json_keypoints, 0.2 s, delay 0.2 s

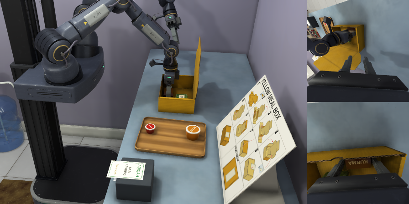R 510 38 823, 0 0 -100, -2 100 0, 87. L 525 222 1018, 29 -57 -77, 18 82 -54, 35. Base. Camera 578 -1299 1593, -9 84 -53, 99 12 2
{"right": {"points": [510.4, 37.6, 943.2, 510.6, -15.8, 823.2, 509.0, 91.0, 823.2]}, "left": {"points": [490.3, 290.0, 1110.5, 530.4, 245.0, 1003.2, 520.3, 199.3, 1032.8]}, "base": [0.0, 0.0, 0.000]}

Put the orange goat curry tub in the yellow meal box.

{"right": {"points": [513.1, 29.0, 1024.1, 514.0, -23.0, 904.2, 512.8, 80.7, 904.0]}, "left": {"points": [489.8, 289.9, 1110.8, 530.1, 244.8, 1003.5, 520.0, 199.2, 1033.2]}, "base": [-0.1, 0.0, 0.000]}
